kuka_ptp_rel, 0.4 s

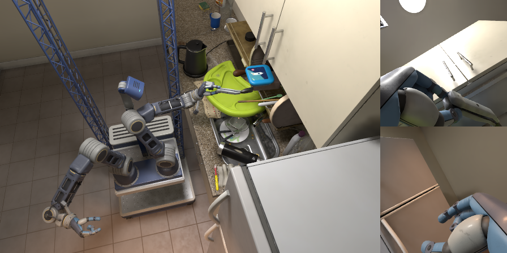R joints 24 9 -20 107 -88 -101 142, 592 -203 1071, -4 100 -8, 98 5 20, 21, tips 13 16 104, 13 63 105, 5 37 62, -9 34 55. L joints 78 -26 -37 127 -42 -73 40, 118 453 1239, 37 91 21, 8 19 -98, 7, tips 13 -25 104, 13 -52 106, 6 -38 53, -9 -36 47. Torso joints 271. Camera 938 139 2238, -53 11 -84, 22 98 -1

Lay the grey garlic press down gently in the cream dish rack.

R: GRIP(21.0)
L: PTP_REL {A1 -4.89, A2 11.04, A3 -3.38, A4 -1.00, A5 7.30, A6 -10.13, A7 -3.76}
L: GRIP(0.0)
